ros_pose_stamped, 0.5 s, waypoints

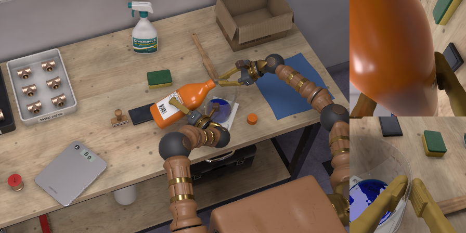R 693 -147 136, 34 76 -55, 91 -41 0, 3. L 637 51 150, 92 36 -17, 1 -44 -90, 60. Camera -336 455 1697, 51 -20 -84, -36 -93 1
right_pose: {position: {x: 0.6930, y: -0.1474, z: 0.1361}, orientation: {x: -0.740, y: -0.478, z: -0.396, w: 0.259}}
right_gripper: {position: 0.0025}
left_pose: {position: {x: 0.6371, y: 0.0510, z: 0.1503}, orientation: {x: -0.709, y: 0.287, z: -0.466, w: 0.443}}
left_gripper: {position: 0.0598}

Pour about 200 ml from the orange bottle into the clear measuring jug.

right_pose: {position: {x: 0.6926, y: -0.1479, z: 0.1366}, orientation: {x: -0.740, y: -0.478, z: -0.396, w: 0.258}}
right_gripper: {position: 0.0000}
left_pose: {position: {x: 0.6363, y: 0.0547, z: 0.1417}, orientation: {x: -0.729, y: 0.264, z: -0.482, w: 0.408}}
left_gripper: {position: 0.0504}
